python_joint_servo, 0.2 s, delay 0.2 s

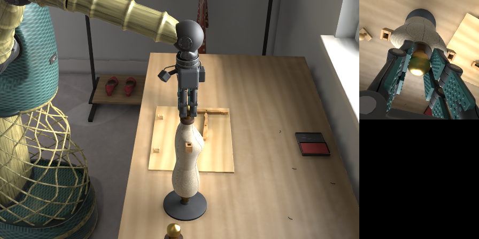R joints 146 26 9 75 152 73 164, 836 -451 404, 2 -1 -100, -30 96 -1, 27. Torso joints 576. Base. Camera 1039 -1628 1220, -15 80 -58, 98 20 1
arm.servo_j([2.552, 0.454, 0.161, 1.308, 2.648, 1.268, 2.869])
arm.gripper.move(0.027)
torso.move(0.576)
base.move(0.000, 0.000, 0.000)

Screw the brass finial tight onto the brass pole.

arm.servo_j([2.553, 0.456, 0.162, 1.311, 2.645, 1.267, 2.862])
arm.gripper.move(0.044)
